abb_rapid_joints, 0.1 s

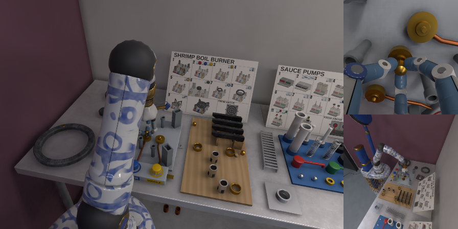R joints 12 26 19 107 -12 49 -168, 500 26 56, 0 -1 -100, -100 -2 0, 11, tips 0 -14 146, 11 6 146, -12 7 146. Torso joints 448. Base. Camera -159 -168 701, 77 11 -62, 18 -98 6
MoveAbsJ [11.8,26.4,19.1,106.9,-11.6,48.8,-168.2], vmax, fine, tool0;
g_MoveTo 11.3;
Set_thumb [0.0,-13.7,145.6];
Set_index [11.3,6.5,145.8];
Set_middle [-12.3,7.1,145.5];
Set_torso [447.8];
Set_base [0.0,0.0,0.0];

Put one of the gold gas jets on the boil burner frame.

MoveAbsJ [12.3,26.9,19.8,107.3,-12.4,47.8,-162.5], vmax, fine, tool0;
g_MoveTo 0.0;
Set_thumb [0.0,-2.3,139.7];
Set_index [-4.2,-2.9,136.4];
Set_middle [3.0,-1.8,136.3];
Set_base [0.1,0.2,0.0];
